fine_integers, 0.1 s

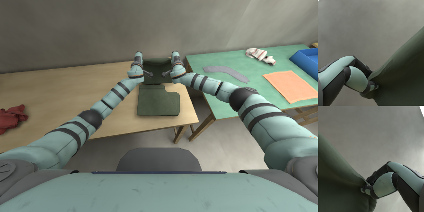R 690 -91 241, 76 -1 -64, 64 -2 76, 2, tips 18 26 105, 19 42 105, 4 39 105. L 687 113 240, 76 4 -65, -64 -3 -76, 2, tips 9 -26 104, 18 -40 105, 3 -42 107. Base. Head 0 56. Camera 84 0 656, 52 0 -85, 0 -100 0
69017,-9053,24148,17210,16838,7876,165,1832,2609,10462,1854,4181,10544,384,3886,10460,68732,11340,24026,-17421,16523,-7678,219,920,-2621,10445,1797,-3957,10467,330,-4242,10655,0,0,0,-2,9785

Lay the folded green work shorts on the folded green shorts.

67417,-9119,21705,17212,16824,7866,0,1747,6322,8506,1367,1635,9026,461,2960,9830,67097,11302,21654,-17414,16527,-7695,0,1786,-6410,8471,1376,-1615,9019,445,-2773,9785,3,-9,0,17,9785
